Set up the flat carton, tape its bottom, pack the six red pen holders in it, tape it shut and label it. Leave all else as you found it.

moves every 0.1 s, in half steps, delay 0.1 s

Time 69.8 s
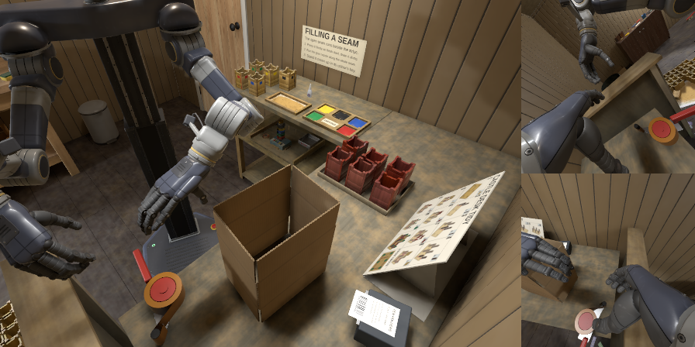C543 R410617332535586538555514418067t515503624i521585625m504585625r488583622l473587609e349615390 L453621355485597481576524561096t515525616i521381616m504381618r487380614l473389597e487616444

Rt500505500i500495500m500495500r500495500l500497500 L583474508496510498500
Rt500505500i500495500m500495500r500495500l500497500 L581490507496510498500
Rt500505500i500495500m500495500r500495500l500496500 L566498507499508498500e518470502
Rt500505500i500495500m500495500r500495500 L545500505499506498500
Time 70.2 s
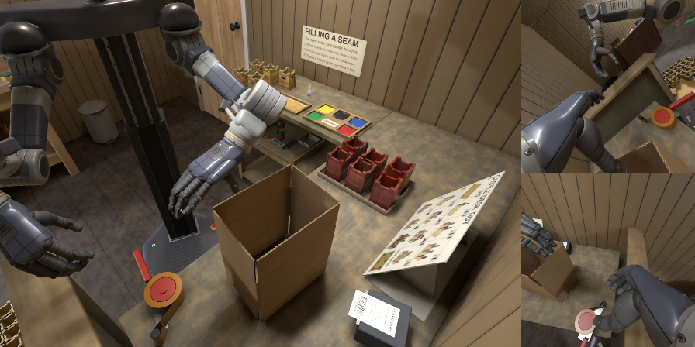C543 R410617332535586538555514418055t515509624i521580626m504579625r488577622l473582610e349615390 L471616357484597480581524554096t515525616i521381616m504381618r487380614l473389597e491609445

Rt500505500i500495500m500495500r500495500l500497500 L522500504
Rt500505500i500495500m500495500r500495500l500496500
Rt500505500i500494500m500495500r500495500 L497500502l499497497
Rt500505500i500494500m500495500r500495500l500497500
